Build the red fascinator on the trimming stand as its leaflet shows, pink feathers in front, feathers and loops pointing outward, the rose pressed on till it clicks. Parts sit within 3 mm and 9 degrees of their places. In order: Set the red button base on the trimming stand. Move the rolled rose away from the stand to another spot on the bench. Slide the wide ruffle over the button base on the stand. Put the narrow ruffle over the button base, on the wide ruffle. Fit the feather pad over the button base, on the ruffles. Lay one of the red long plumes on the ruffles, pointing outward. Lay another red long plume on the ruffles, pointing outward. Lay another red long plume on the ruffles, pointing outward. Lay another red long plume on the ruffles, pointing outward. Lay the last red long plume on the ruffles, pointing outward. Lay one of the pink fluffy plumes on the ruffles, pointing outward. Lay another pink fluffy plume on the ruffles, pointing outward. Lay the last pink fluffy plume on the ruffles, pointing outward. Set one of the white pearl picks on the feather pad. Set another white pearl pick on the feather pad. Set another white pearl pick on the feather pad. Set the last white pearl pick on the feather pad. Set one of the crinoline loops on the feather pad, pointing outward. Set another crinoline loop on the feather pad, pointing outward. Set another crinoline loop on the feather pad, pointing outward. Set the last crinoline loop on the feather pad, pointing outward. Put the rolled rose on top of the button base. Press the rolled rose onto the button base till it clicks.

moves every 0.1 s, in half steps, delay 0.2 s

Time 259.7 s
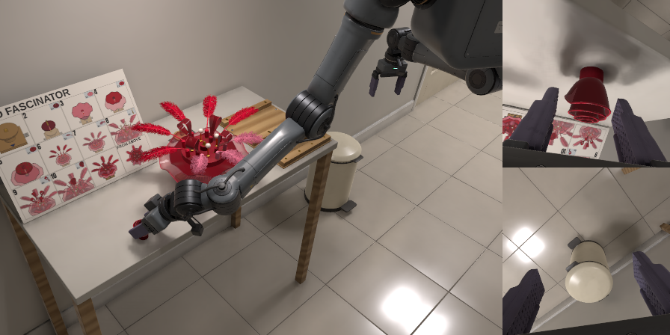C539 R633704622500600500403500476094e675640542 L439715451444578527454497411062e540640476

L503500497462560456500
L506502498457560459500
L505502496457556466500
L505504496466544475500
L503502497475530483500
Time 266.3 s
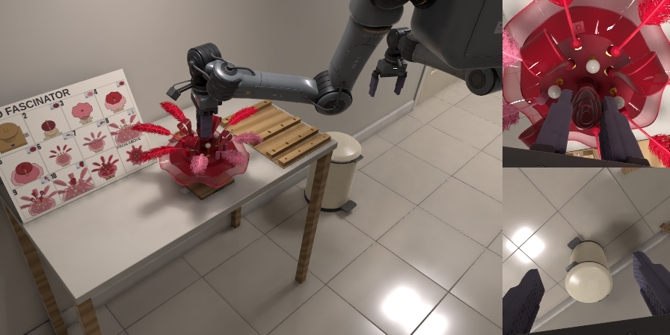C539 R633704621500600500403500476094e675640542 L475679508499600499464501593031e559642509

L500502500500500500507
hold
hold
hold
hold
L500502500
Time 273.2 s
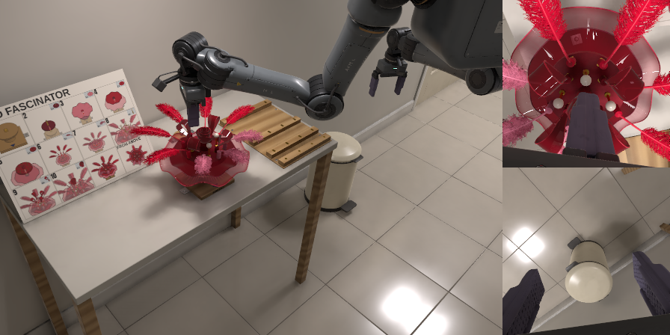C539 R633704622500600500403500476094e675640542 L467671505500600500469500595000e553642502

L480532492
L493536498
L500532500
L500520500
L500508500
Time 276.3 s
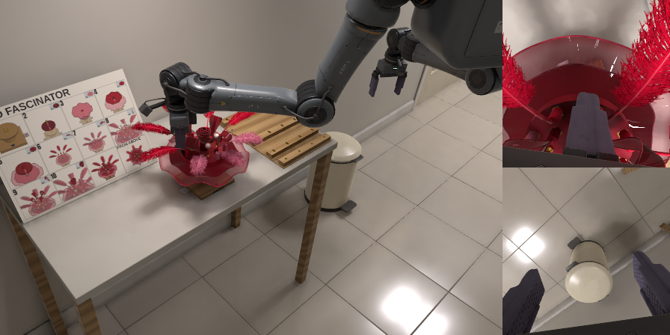C539 R633704621500600500403500476094e675640542 L459691505500600500484500599000e546642493

L503490491500496500500
L502478493499496498500
L501464497
L500456500
L500458500500500500500
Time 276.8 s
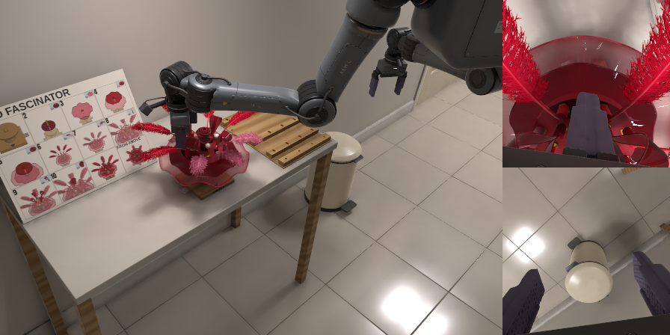C539 R633704621500600500403500476094e675640542 L460689503500600500481500598000e547642494

L500464500
L500478500
hold
hold
hold
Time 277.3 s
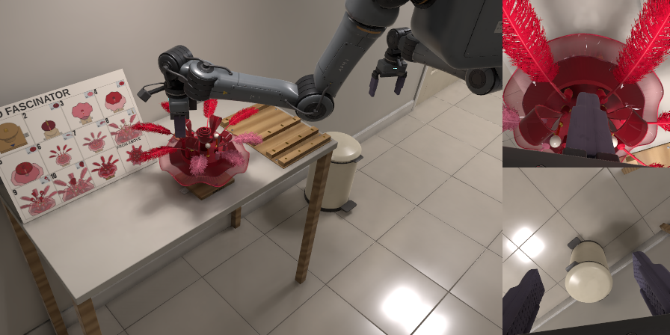C539 R633704621500600500403500476094e675640542 L460679503500600500481500598000e546641499

L500486500
L500468500501500502500
L498450501502500506500
L496438501502500512540
L494428502504500524540
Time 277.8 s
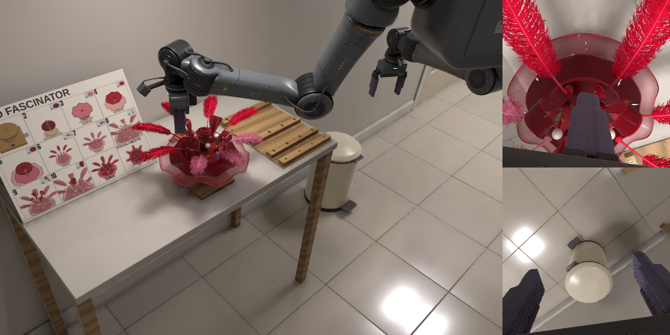C539 R633704621500600500403500476094e675640542 L460674503499600500481499598000e545641500

L492426501504500532540
L494440500505500528540
L496460499504500518540
L496482501501500508540
L498496501501500502540
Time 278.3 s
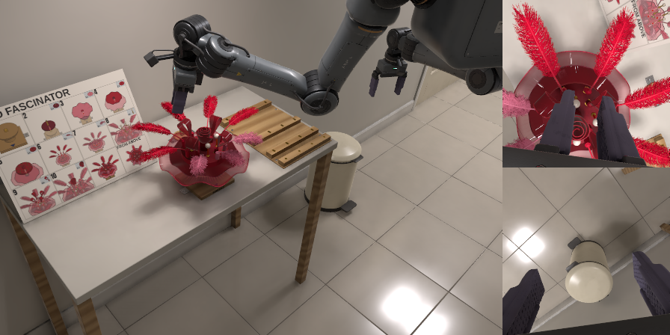C539 R633704621500600500403500476094e675640542 L458656503477597504482492598033e549641505

L500500500500500500539
hold
hold
hold
hold
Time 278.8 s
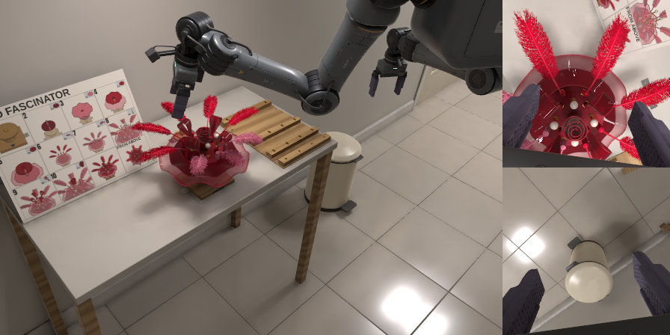C539 R633704621500600500403500476094e675640542 L458655503474597504482491598094e550641506

hold
hold
hold
hold
hold
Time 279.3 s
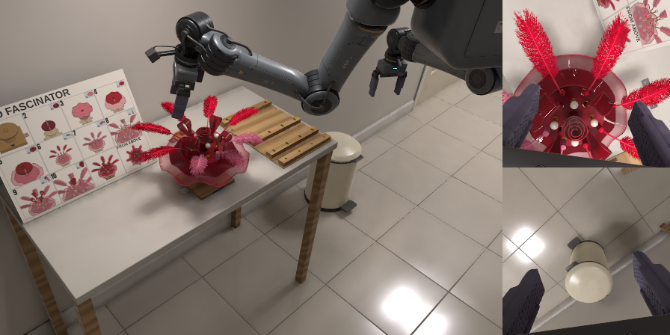C539 R633704621500600500403500476094e675640542 L458655503475597504482491598094e550641506

hold
hold
hold
hold
hold
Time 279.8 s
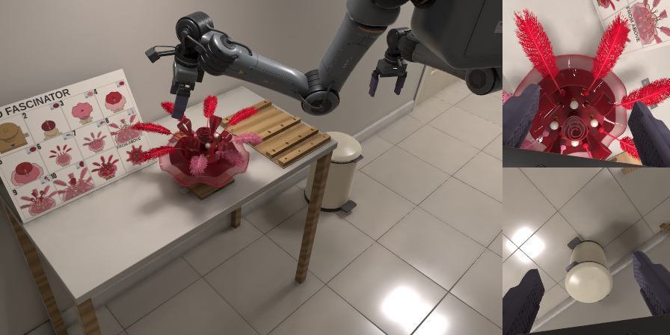C539 R633704621500600500403500476094e675640542 L458655503475597504482491598094e550641506

done
